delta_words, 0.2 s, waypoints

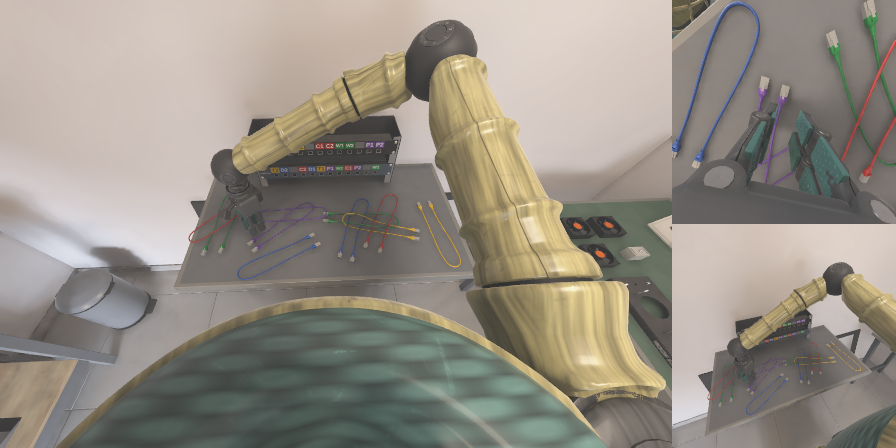R -261 614 443, -3 100 -2, -68 0 73, 26. Base. Head -3 54. Camera 673, 0 81 59, 100 0 0

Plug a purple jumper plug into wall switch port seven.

R right 1 down 5 near 1 tipaway 0 B500500500
